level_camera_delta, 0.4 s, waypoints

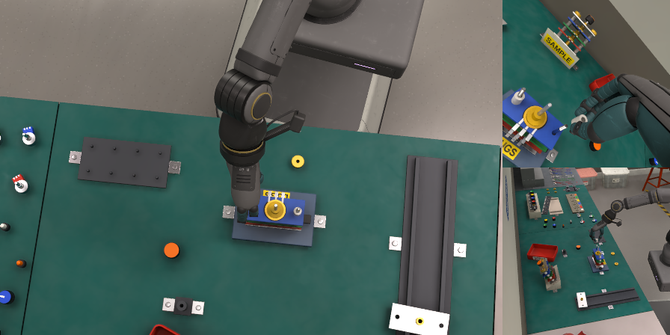R -12 1196 200, 4 100 -4, -10 -3 -99, 8, tips 12 29 105, 18 49 105, 3 50 105. Base. Camera 1344, -1 98 21, 100 1 0

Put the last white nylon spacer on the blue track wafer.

R502519500502500500497t500502500i500498499m500500500
